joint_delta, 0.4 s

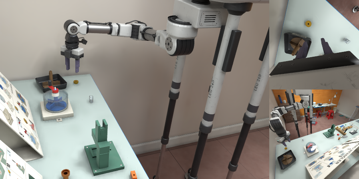R joints 88 81 -85 96 81 -96 142, 650 -346 115, 1 1 -100, -71 71 0, 46. Torso joints 640. Base. Camera 870 985 743, -36 -80 -48, -93 36 8

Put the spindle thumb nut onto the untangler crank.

R537456459457451545572500 T501 B500500500
